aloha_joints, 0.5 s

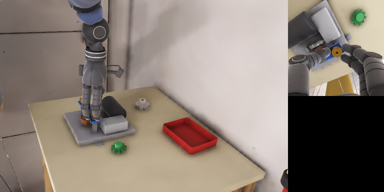R joints 129 31 -115 137 -63 20 -61, 509 -94 943, -1 1 -100, -26 -96 0, 26, tips 0 -25 177, 15 24 178, -15 24 178. Torso joints 558. Camera 486 -861 1371, 21 88 -43, 98 -19 8
[2.252, 0.536, -2.012, 2.395, -1.098, 0.350, -1.063, 0.17, 0.000, -0.025, 0.177, 0.015, 0.024, 0.178, -0.015, 0.024, 0.178, 0.558]

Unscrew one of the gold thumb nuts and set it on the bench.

[2.238, 0.540, -1.993, 2.394, -1.122, 0.346, -0.104, 0.17, 0.000, -0.024, 0.176, 0.015, 0.023, 0.178, -0.015, 0.024, 0.178, 0.557]
